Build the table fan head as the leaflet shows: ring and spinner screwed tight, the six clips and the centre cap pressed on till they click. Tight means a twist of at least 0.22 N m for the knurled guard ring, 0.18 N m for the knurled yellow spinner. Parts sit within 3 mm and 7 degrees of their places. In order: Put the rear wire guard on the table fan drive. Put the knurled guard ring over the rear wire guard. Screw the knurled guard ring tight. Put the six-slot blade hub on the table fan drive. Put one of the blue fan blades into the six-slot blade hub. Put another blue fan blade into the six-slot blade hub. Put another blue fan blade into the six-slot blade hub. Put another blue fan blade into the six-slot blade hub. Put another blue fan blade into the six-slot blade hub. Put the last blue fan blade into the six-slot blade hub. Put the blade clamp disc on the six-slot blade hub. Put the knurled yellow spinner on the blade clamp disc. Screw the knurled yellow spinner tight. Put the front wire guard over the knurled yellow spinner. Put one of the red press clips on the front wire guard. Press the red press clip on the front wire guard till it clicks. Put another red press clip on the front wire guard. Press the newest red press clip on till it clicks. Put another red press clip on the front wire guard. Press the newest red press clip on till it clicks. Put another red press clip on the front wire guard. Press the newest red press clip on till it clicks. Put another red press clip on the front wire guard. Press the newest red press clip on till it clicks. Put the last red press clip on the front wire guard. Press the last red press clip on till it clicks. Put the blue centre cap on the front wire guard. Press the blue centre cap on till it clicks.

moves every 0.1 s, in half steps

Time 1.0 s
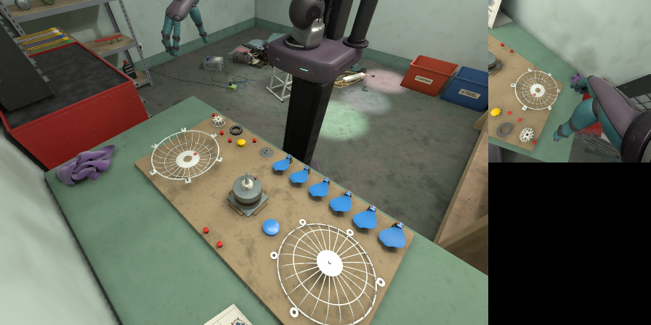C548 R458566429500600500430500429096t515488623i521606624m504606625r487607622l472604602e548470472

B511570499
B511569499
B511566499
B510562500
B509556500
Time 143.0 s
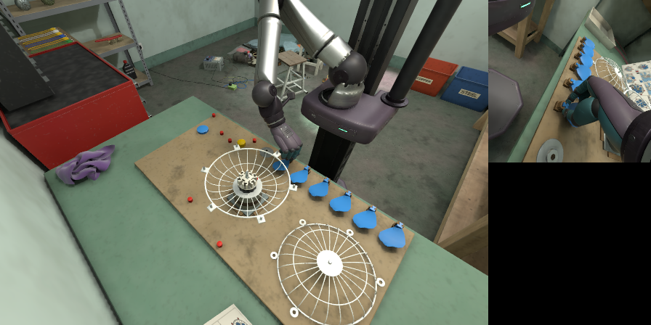C548 R535644383497600503567504426002t515534624i517556626m507545563r490543556l478542551e523546476

R506492498518500518500e511442454
R500492502488500488500e495544544
R498492506467500467500e490618604
R498492506467500467500
hold
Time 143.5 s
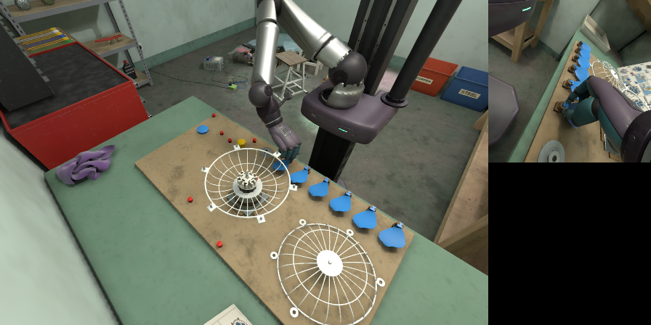C548 R534644383507600493567490426002t514534624i517556626m507545563r490543556l478542551e523553481

R504492498502500502500
R506492496516500516500
hold
R504492498510500510500
hold
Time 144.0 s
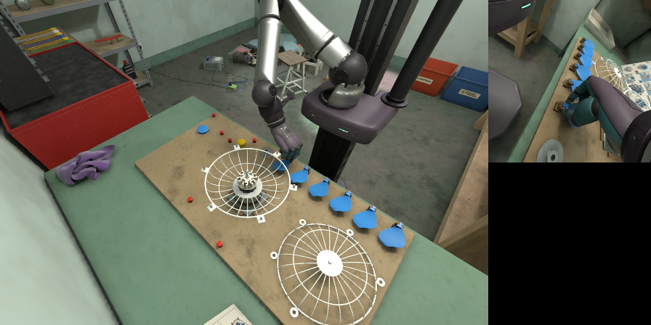C548 R535644383501600500567499426002t514534624i517556626m507545563r490543556l478542551e523548477

hold
hold
R504492498510500510500
R504492498518500518500
R504492498518500518500t506531486i506468482
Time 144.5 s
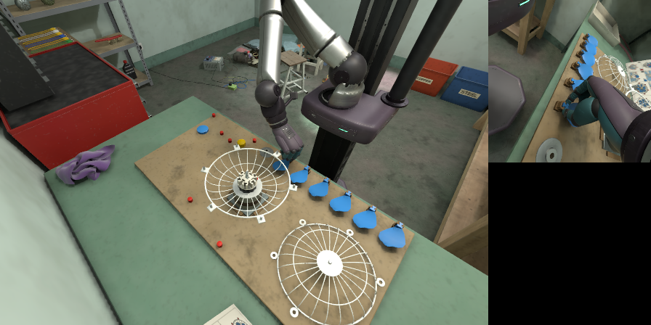C548 R535644383495600506567508426002t515534624i517556626m507545563r490543556l478542551e523543473

R502492500508500508500
R500492504484500486500
R498492506467500467500
R498492506467500467500
R500492502482500484500
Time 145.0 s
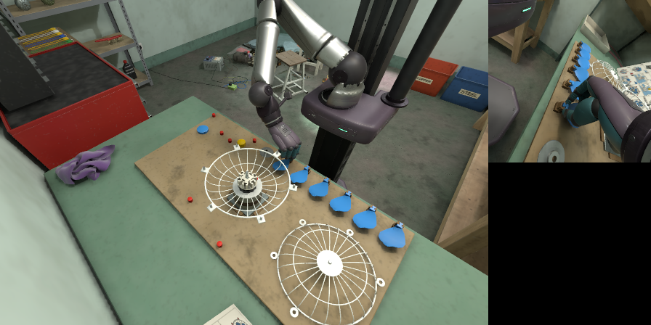C548 R535644383507600493567490426002t514533624i516556625m507545563r490543556l478542551e523552481

R504492498512500512500
R506492494533500533500
R506492494533500533500
R504492496518500518500
R500492502488500490500
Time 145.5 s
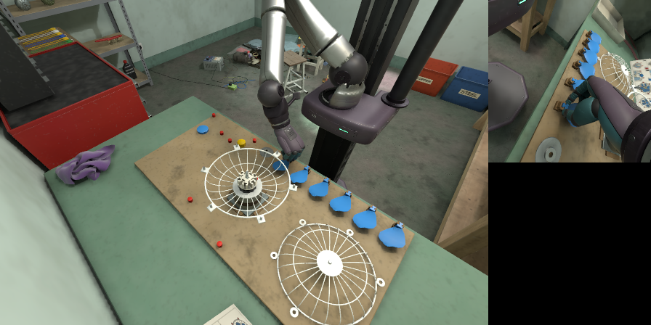C548 R535644383493599508567511426002t515533624i516556625m507545563r490543556l478542551e524539469

R496492506467500467500
R496492506467500467500
hold
R504492498502500504500
R506492496516502516500
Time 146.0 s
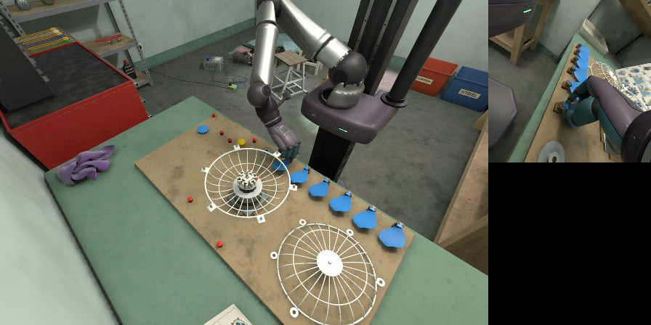C548 R534643383507599493567490427002t515533624i516555625m507545563r490543556l478542551e522554482

R506492496516500516500
R504492498510500510500
hold
hold
hold
R502492500510500510500
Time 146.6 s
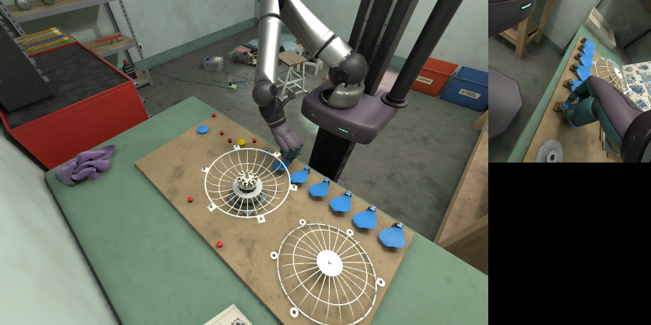C548 R535643383500600500567500426002t515533624i516555625m507545563r490543556l478542551e523546476

R504492498518500518500
R504492498518500518500
R502492500508502508500
R498492504484502486500
R496492506467500467500
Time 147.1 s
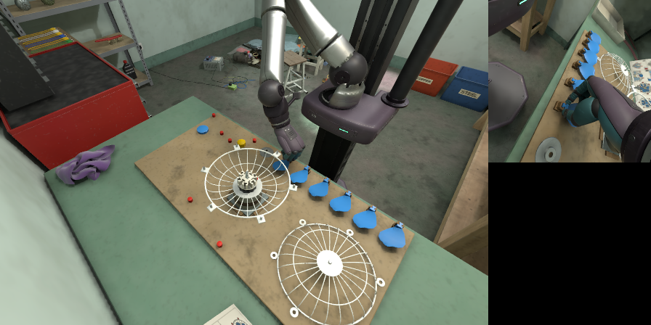C548 R535644383493599507567511426002t515533624i516555625m507545563r490543556l478542551e524540471

R496492506467500467500
R500492504482500484500
R504492498512500512500
R508492494533500533500e513384410
R506492494533500533500
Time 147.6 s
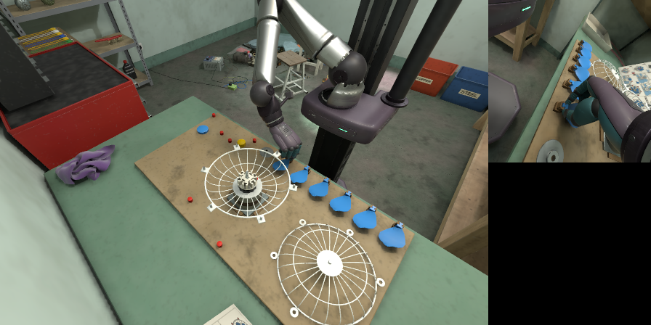C548 R535643383503600496567495426002t515533624i516556625m507545563r490543556l478542551e523547476

R504492498518500518500
R500496504488500490500
R496498506467500467500t506529487i506472485
R496498506467500467500t506528488i505474486
Rt506530487i506472485
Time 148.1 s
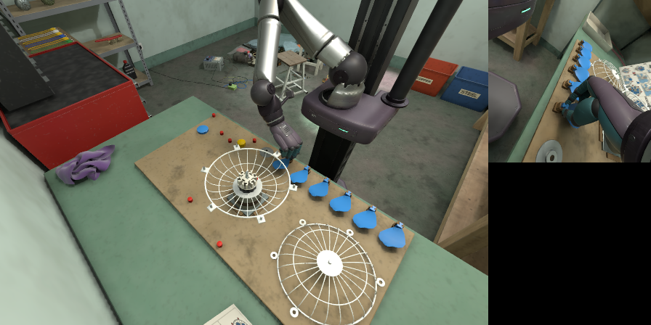C548 R534642383505600495567493426002t515533624i516555625m507545563r490543556l478542551e523552481

R504498498502500502500t506533485i507470483
R506498496516500514500t505526490i505476488m500500499r500501499
R506498496516500516500t505527489
R504498498510500510500t506530487i506473485
Rt505523491i504479490
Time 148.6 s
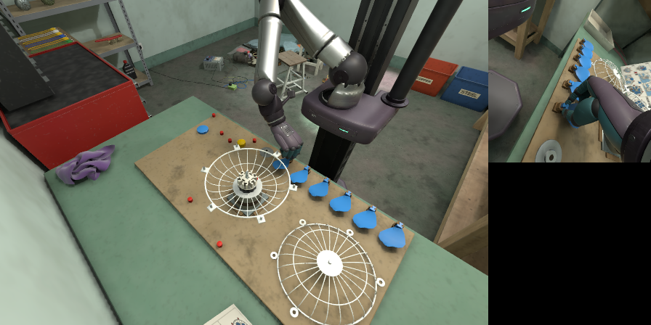C548 R535642383500600499567499426002t515533624i516555625m507545562r490543555l478542551e524547477

Rt505524491
Rt504516495i503485494
Rt503515495i502486494
hold
hold
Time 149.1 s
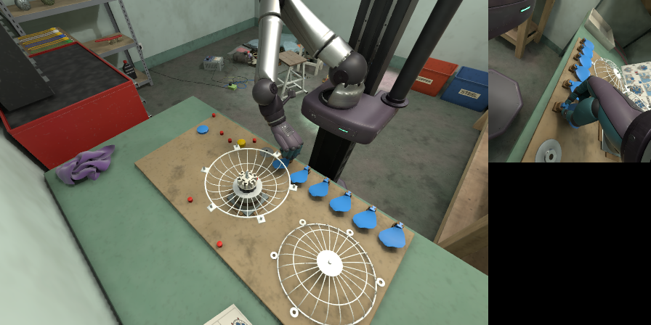C548 R535642383500600500567500426003t516532624i516556625m507545562r490543555l478542551e524547477

hold
hold
R502490500t503513496i502489496m500500501
R502482500t502511497i501491497
R502474500t502509498i501492498
R504470500t501505499i500496499m500500501r500500501l501499501
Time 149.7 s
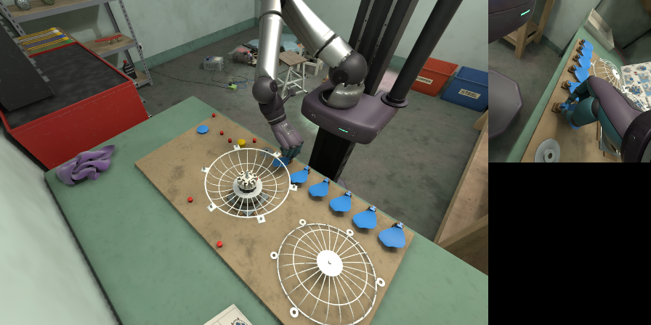C548 R535640383500600500567500426004t516532624i516556625m507545563r490543555l478542551e525546477

R506464504m500499502r500499502l501499502
R510456508500498500500i501494498m500499503r500499503
R520436518500496500500l500499502
R528414526500492502500
R535396533498488502500
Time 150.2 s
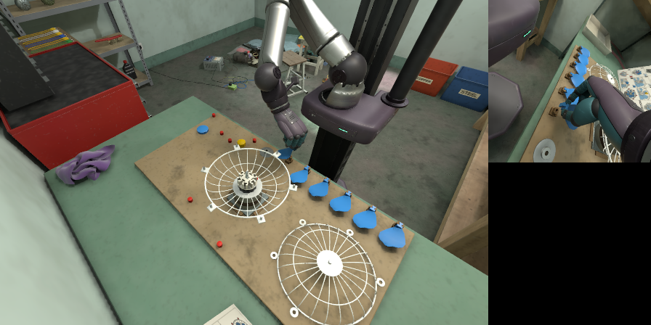C548 R537629385499600499569500427004t516532625i516557626m507544566r490542559l478540553e533541482

R534390531498484502500t500507499i501493498
R518398514498480502500t500508498i501492497
R496414492498478502500t500509498i501491497m500501499r500500499l501501499
R465440457496476502500t501510497i502490496m500501498r500501498l501501498
R437462429496476500500t501512496i502489496
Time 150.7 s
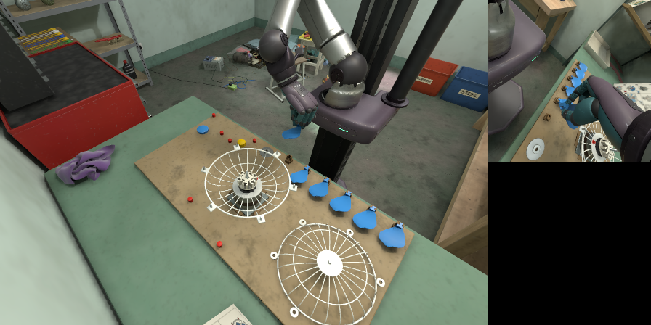C548 R539610387497600497578500437004t516532625i516556625m507545565r490542558l479541552e540538485

R416480405496474500500t501510497i502490497m500500498r500501498l500501499
R404492392496474502500t500507498i501494498r500500499
R400498386496474502500t500505499i501495498m500499501r500499501l500500501
R398500384496476504500t500506499i501493498
R398500386496476504500t500508498i501492497
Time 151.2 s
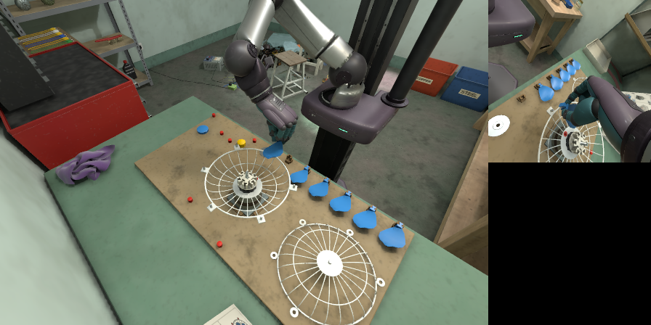C548 R522607368498600494587499451004t515532625i517557625m507544564r490542557l478542552e517543462

R400500388496478504500t501509497i501491497r500500499
R410500397496480502500t501510497i501490496m500501499r500501499l500500499e438550379
R419502409496482502500t501511497i501489496
R435506425496486502500t501512497m500501498r500501499
R449514443498490504500i502489496
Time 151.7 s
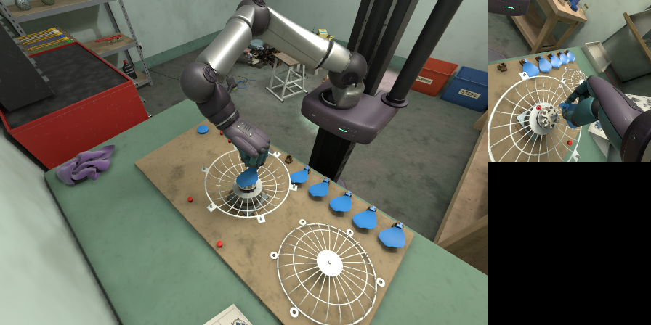C548 R501608344499600491594498466004t515532624i516556625m507545563r490543557l478542552e504553438

R467524463498494502500
R482534482498496502500t500508498i501492498
R494536494t500505499i500495499m500499501r500499500
R500532498i501495498m500499502r500499501l501499501
R502522500i501494498m500499503r500499502l501499502
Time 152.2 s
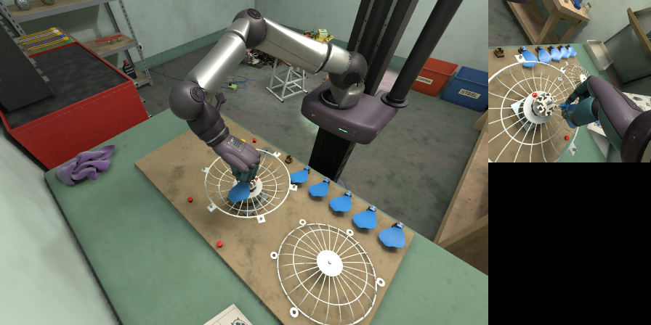C548 R497614339498599490595499469004t514532625i516557626m507544564r490542557l478541552e502557431

hold
hold
hold
hold
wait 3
R502502502494496504500
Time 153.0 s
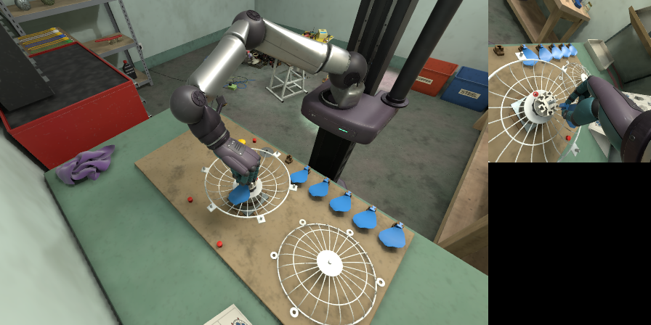C548 R497616339498599490595499469004t514531625i516557626m507544566r490542558l479541553e502558431

R502504504490494508500
R504506506486494510500
R504506504488494508500
hold
R502502502496498502500
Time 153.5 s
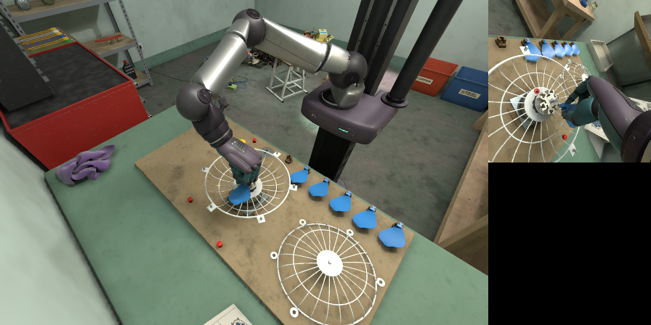C548 R497617339494598482596501473004t514531625i516557626m507544566r490542558l479541553e502558435

R502504502
R502510502
R502514500
R502514500
R502510500
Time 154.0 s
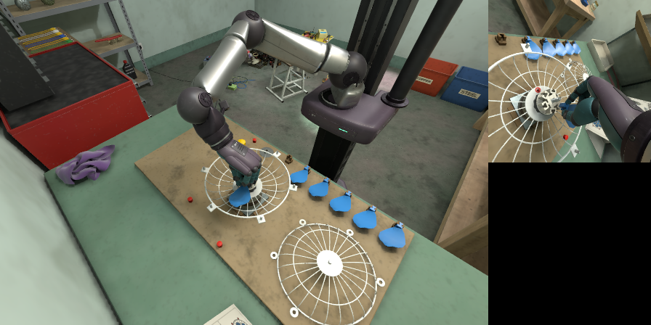C548 R497619339493598482596501473004t514531625i516557626m507544566r490542558l479541553e501559435

hold
hold
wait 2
R502498502
hold
hold
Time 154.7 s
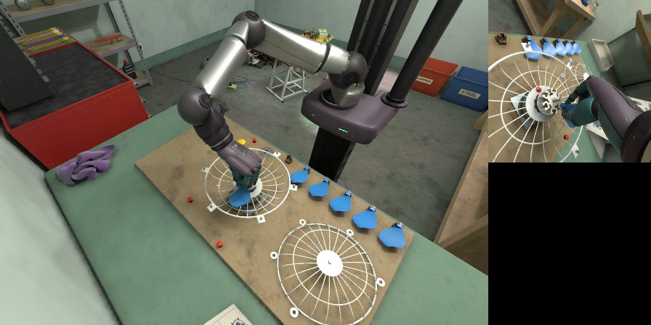C548 R497620339493598482596501473004t514531625i516557626m507544566r490542558l479541553e501559435

hold
R502506502
R502516502
R502522502
R502520502
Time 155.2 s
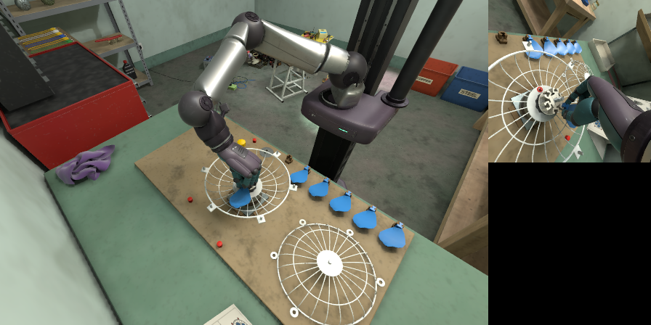C548 R497622340493598482596501473004t514531625i516557626m507544566r490542558l479541553e501560436

R502512500
hold
hold
R502500502
hold
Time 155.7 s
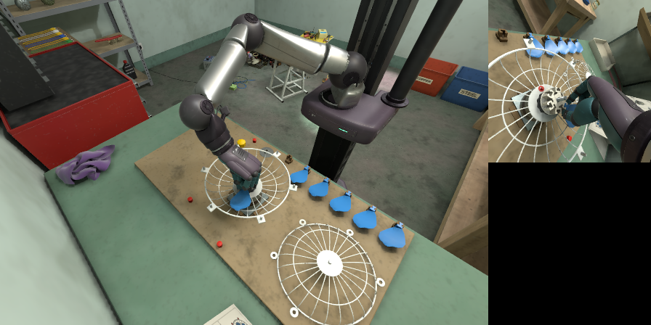C548 R497624339493598482596501473004t514531625i516557626m507544566r490542558l479541553e501561435

hold
hold
Rt501505499i501496499m500500501r500500501
Rt500502500i500499500r500500501
Rt500499500i500501500m500500499r500500499
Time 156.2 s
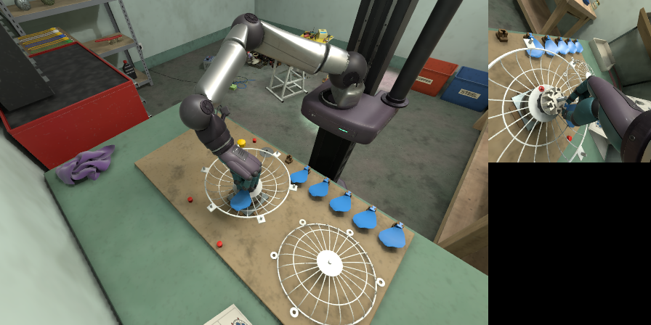C548 R497624339493598482596501473005t514531625i516557626m507544566r490542559l479541553e501561436

Rt500497500i499503500m500500499r500500499
Rt500495500i499505500
Rt501495499i499507499m500500502r500500502l500500502
Rt501499500m499501504l500500503
Rt501502500i500503500m499500504r500497504l500500503
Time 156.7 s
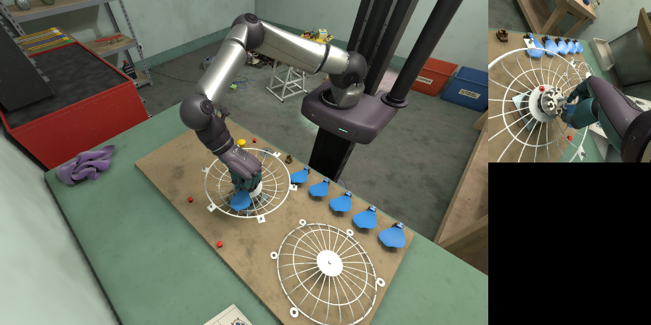C548 R497624340493598482596501473013t514527625i515564625m506544568r490542560l478540556e501561436

Rm500501504r500498504l500500503
Rm500500502r500498503
R500494500m500500502r500500502
R502482500m500500502r500500502l500499501e500500500
R502468500r500501502l501499502
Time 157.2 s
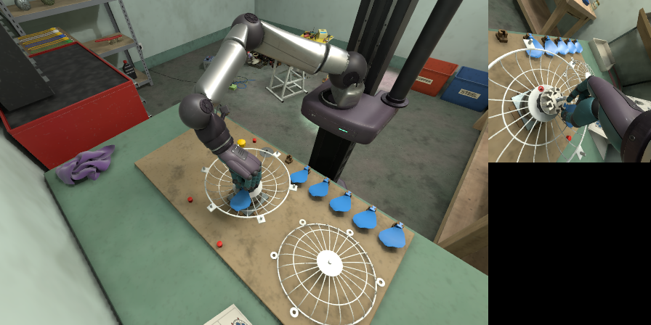C548 R497622339493598482596501473011t515529625i515565626m506544572r490540565l478540558e501561436

R502458502m500500502
R502458502
R502470502m500499501
R502484500m500499501
hold
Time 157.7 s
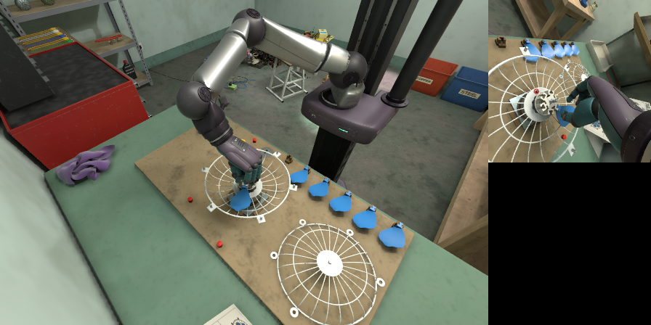C548 R497616339493598482596501473011t515529625i515565626m507543574r490540566l479539560e502558436

hold
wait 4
R514486510502502500500t500497500i499503500
R532472521502506500500
R563460537504512498500i500503500
R591458553506520498500
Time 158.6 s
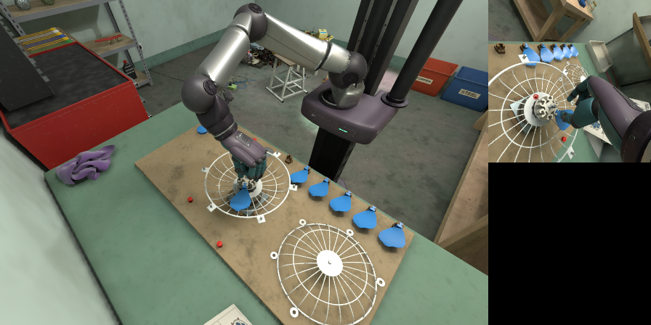C548 R501613342493598483595502470014t515526625i515568626m507543574r490540566l479539560e504555439

R615468568508528496500e551438589
R629484576510534494500
R633506578512538492500
R631528576512540490500
R621560570512540490500
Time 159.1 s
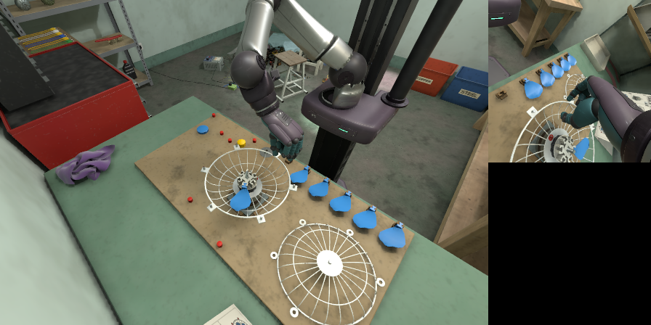C548 R526610357493599492586502449015t515526625i515568626m507543574r490540566l479539560e516541458

R605588564510540488500
R587604551508534490500
R569608543506530492500
R555596533504522494500
R544582527502516496500
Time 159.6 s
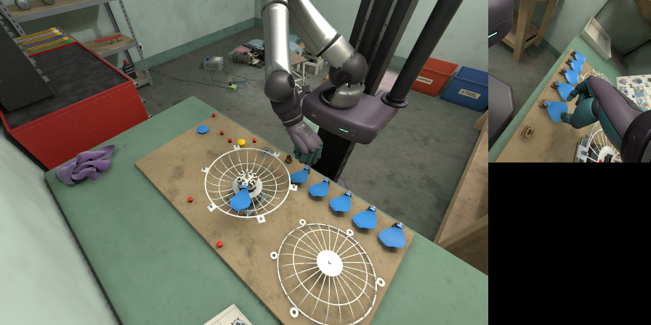C548 R543628367498600499572501431015t515526625i515568626m507543574r490540566l479539560e522537463

R534560521
R524542514500504498500
R514522508
R506510504
R502502502
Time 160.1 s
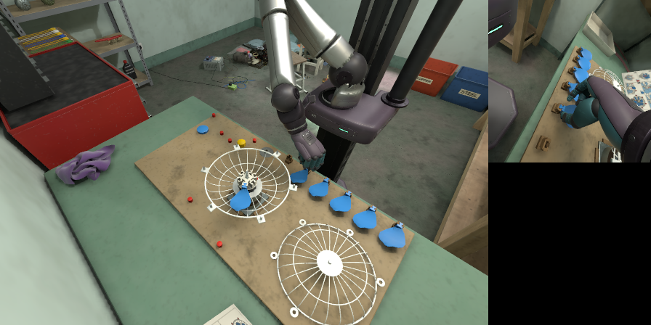C548 R548639371500600500568500427015t515526625i515568626m507543574r490540566l479539560e520539461

hold
hold
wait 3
R500512500
R500524500500502502500
R500532498
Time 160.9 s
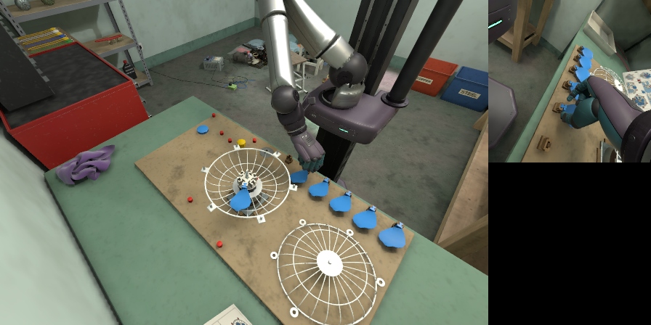C548 R548641371500600500568500427015t515526625i515568626m507543574r490540566l479539560e519539461

R502530498
R502520500500500500500
hold
hold
hold
Rt500507500i500494500
